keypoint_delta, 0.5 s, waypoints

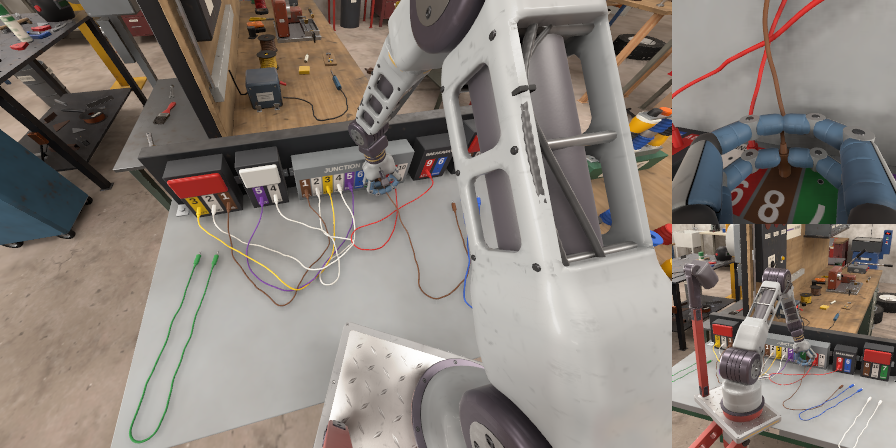R 164 558 537, 33 94 7, -92 34 -18, 0, tips 19 -6 130, 18 5 130, -18 10 129, -18 -11 129. Base. Head 16 55. Camera 594, 0 82 57, 100 0 0

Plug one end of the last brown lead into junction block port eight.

R501500497499500501499500501t500517486i500473477m500474481r500526480 B500500500
